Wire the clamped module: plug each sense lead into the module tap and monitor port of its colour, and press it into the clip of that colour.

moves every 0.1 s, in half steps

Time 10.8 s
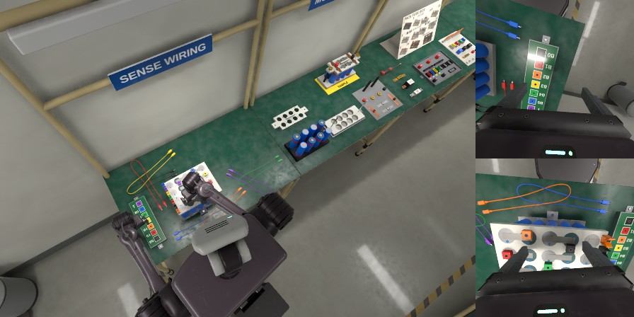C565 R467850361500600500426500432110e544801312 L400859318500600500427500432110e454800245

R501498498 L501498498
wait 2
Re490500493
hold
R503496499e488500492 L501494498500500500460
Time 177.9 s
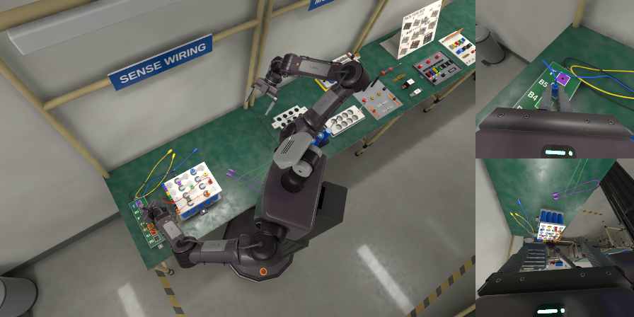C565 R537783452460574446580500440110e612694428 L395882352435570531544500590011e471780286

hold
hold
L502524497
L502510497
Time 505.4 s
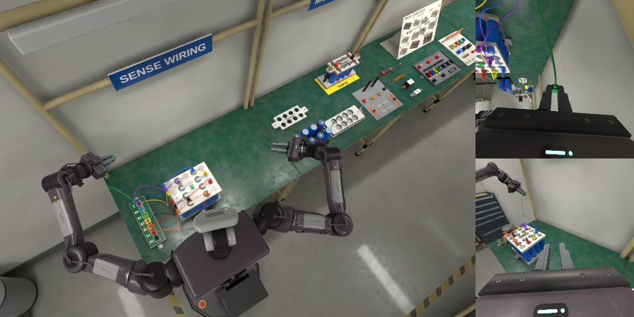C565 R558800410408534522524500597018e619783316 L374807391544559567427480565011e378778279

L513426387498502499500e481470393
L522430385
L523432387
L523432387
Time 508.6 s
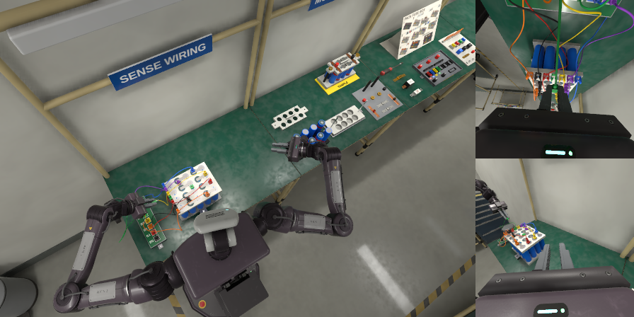C565 R558800410409534522524500597018e619784316 L424837350558572538445500583011e377781246

L569532545
L567530543
L563528538
L557528534502500501500
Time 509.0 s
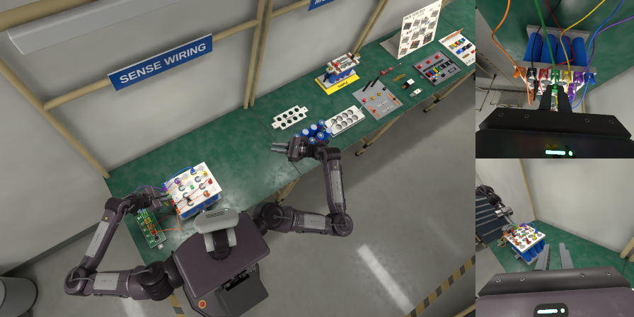C565 R558800410409534522524500597018e619784316 L438844359558572538445500583011e378790259

L545532529
L538530522502500501500
L538508522507502504500
L540486523517506511500
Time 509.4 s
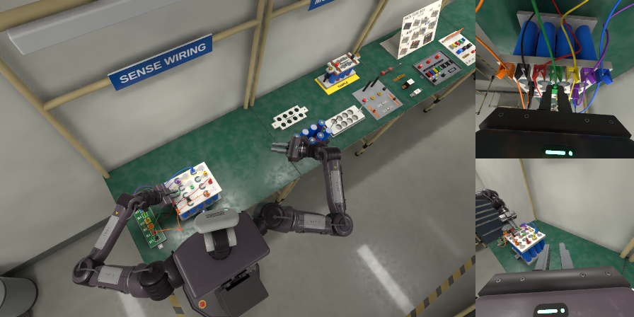C565 R558800410409534522524500597018e619784316 L446849365557572540445497584011e381796267

L530480512532512521500
L516482498546518528500
L507484493555522533500e492490450
L507484493558522535500
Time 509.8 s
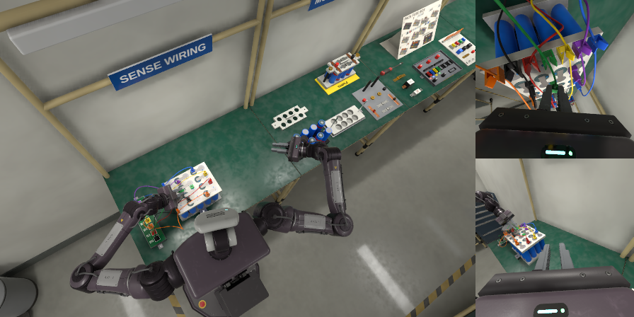C565 R558800410408533522524500597018e619784316 L451845366548566558464455582011e380795262

L509482494557522537500
L509482494556524539500
L509482494550524544500
L512484493543524552500
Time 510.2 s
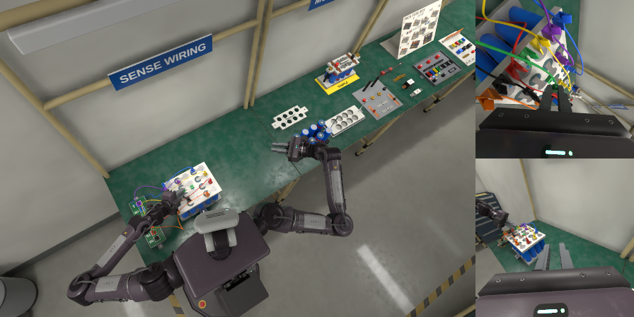C565 R558800410408533522524500597018e619783316 L453841365541554574497420560011e380795253

L510482495536524559500
L510482495533522564500
L510482495530522564500
L510482492525522564500
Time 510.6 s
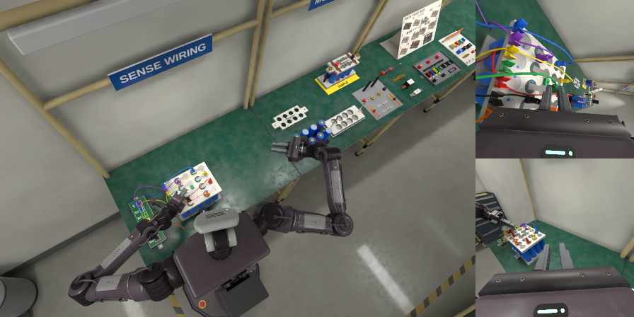C565 R558800410408534522524500597018e619783316 L456837364528553580545419537011e381796253

L509482494518524564500
L510482495508526565500e496496547
L513484494498528565500e497492574
L513486494493526567500e502484608
